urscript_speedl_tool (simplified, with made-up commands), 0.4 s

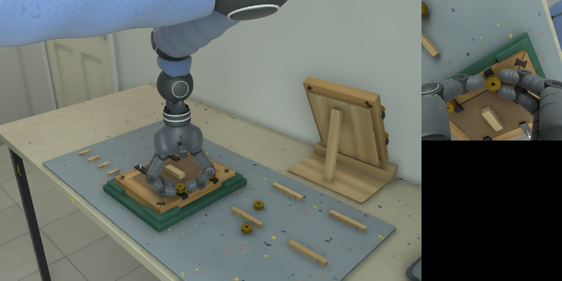R -78 552 854, 0 100 0, -99 0 -15, 22, tips 0 -23 159, 15 21 160, -15 21 160. Base. Camera 614, -1 44 90, 100 1 0

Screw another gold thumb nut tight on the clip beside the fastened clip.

speedl(in_tool([-0.005, 0.001, -0.002, -0.01, -0.01, -1.85]), a=5)
rq_move(218)
set_thumb([0.000, 0.000, 0.000])
set_index([0.000, 0.000, 0.000])
set_middle([0.000, 0.000, 0.000])
set_base([0.000, 0.000, 0.000])
